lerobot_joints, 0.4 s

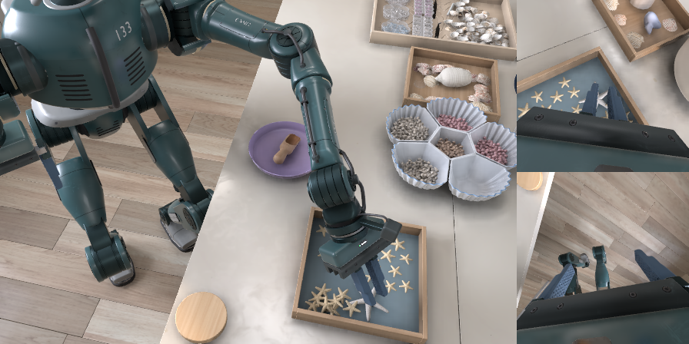R joints 124 53 -92 109 -62 107 -120, 377 -226 219, 0 0 -100, 0 -100 0, 110. L joints 99 20 -113 50 82 -49 43, 750 211 55, 63 6 -77, 8 -100 -2, 18. Torso joints 185. Camera 941 -145 797, -54 34 -77, 54 84 0
{"right_j1.pos": 123.6, "right_j2.pos": 52.9, "right_j3.pos": -91.6, "right_j4.pos": 109.0, "right_j5.pos": -61.9, "right_j6.pos": 106.6, "right_j7.pos": -120.1, "right_grip.pos": 100, "left_j1.pos": 98.9, "left_j2.pos": 19.7, "left_j3.pos": -113.3, "left_j4.pos": 50.2, "left_j5.pos": 82.2, "left_j6.pos": -48.8, "left_j7.pos": 43.5, "left_grip.pos": 16, "t1.pos": 185.4}

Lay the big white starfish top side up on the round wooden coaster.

{"right_j1.pos": 123.4, "right_j2.pos": 53.1, "right_j3.pos": -91.8, "right_j4.pos": 109.4, "right_j5.pos": -62.1, "right_j6.pos": 106.3, "right_j7.pos": -120.0, "right_grip.pos": 100, "left_j1.pos": 98.6, "left_j2.pos": 13.3, "left_j3.pos": -116.9, "left_j4.pos": 43.8, "left_j5.pos": 80.9, "left_j6.pos": -57.1, "left_j7.pos": 61.7, "left_grip.pos": 16, "t1.pos": 188.4}
